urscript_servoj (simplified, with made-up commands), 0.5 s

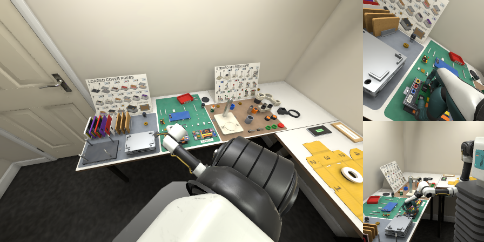R joints -8 13 108 -6 -67 43, 408 -327 823, 6 11 -99, 83 -56 -1, 25, tips 16 19 107, 16 74 107, 6 45 62, -10 43 56, -22 42 51. Torso joints 405. Base. Head -47 49. Camera 48 -60 1505, 45 -48 -76, -73 -69 1
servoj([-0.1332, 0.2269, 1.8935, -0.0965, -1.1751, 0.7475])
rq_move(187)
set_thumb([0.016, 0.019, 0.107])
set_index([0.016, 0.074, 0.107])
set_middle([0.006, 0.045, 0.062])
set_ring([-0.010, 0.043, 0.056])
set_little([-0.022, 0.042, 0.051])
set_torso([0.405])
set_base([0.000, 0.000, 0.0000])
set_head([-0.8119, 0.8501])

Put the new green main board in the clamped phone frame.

servoj([-0.1324, 0.2198, 1.8715, -0.1045, -1.1538, 0.7483])
rq_move(227)
set_thumb([0.017, 0.025, 0.105])
set_index([0.017, 0.068, 0.106])
set_middle([0.007, 0.044, 0.063])
set_little([-0.021, 0.041, 0.051])
set_base([0.000, 0.000, 0.0001])
